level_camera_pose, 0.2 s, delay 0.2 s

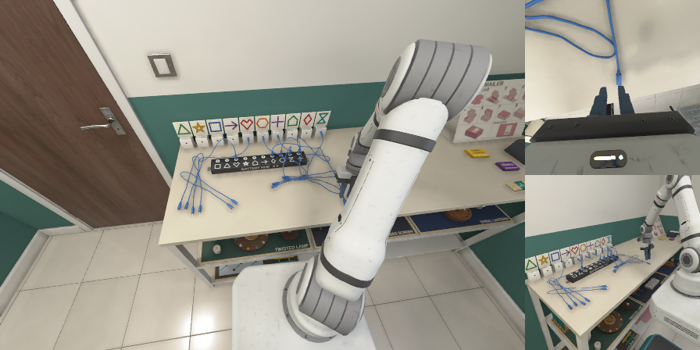R 329 631 432, -3 97 -24, 100 1 -9, 19. Base. Camera 687, 0 76 65, 100 0 0
R582658358497597476600501491019 B500500500

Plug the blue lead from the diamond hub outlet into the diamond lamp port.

R582659358497597475599500487019
